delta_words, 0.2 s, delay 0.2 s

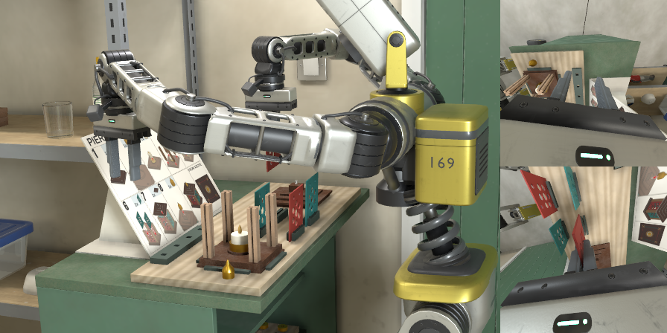R 38 373 1867, 1 100 2, -93 0 38, 3. L -261 365 1561, 0 100 0, -80 0 60, 45. Base. Camera 1440, -1 23 97, 100 4 0

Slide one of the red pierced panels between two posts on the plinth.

R left 45 up 27 near 84 tipaway 1 close 3 L right 0 B500500500
